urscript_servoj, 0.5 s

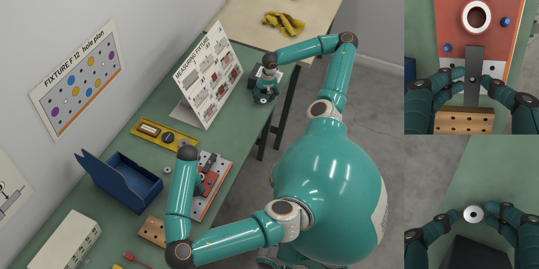R joints 81 117 -61 128 105 -75 5, 357 -399 25, -1 0 -100, 86 51 -1, 36, tips 0 -27 145, 12 26 146, -12 26 146. L joints 100 76 -53 123 102 -99 72, 424 204 81, 1 0 -100, -100 0 -1, 19, tips 0 20 145, 12 -16 146, -12 -17 146. Torso joints 388. Base. Camera 81 766 1272, 28 -54 -79, -89 -45 -1
servoj([1.4218, 2.0410, -1.0671, 2.2423, 1.8261, -1.3076, 0.0791]) # right
rq_move(182) # right
set_thumb([0.000, -0.027, 0.145]) # right
set_index([0.012, 0.026, 0.146]) # right
set_middle([-0.012, 0.026, 0.146]) # right
servoj([1.7463, 1.3291, -0.9306, 2.1400, 1.7729, -1.7303, 1.2511]) # left
rq_move(216) # left
set_thumb([0.000, 0.020, 0.145]) # left
set_index([0.012, -0.016, 0.146]) # left
set_middle([-0.012, -0.017, 0.146]) # left
set_torso([0.388])
set_base([0.000, 0.000, 0.0000])

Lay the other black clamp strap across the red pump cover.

servoj([1.4189, 2.0504, -1.0702, 2.2504, 1.8231, -1.2880, 0.0791]) # right
servoj([1.7402, 1.3362, -0.9606, 2.1555, 1.7490, -1.6965, 1.2516]) # left
rq_move(246) # left
set_thumb([0.000, 0.009, 0.141]) # left
set_index([0.012, -0.008, 0.144]) # left
set_middle([-0.012, -0.010, 0.144]) # left
set_torso([0.385])
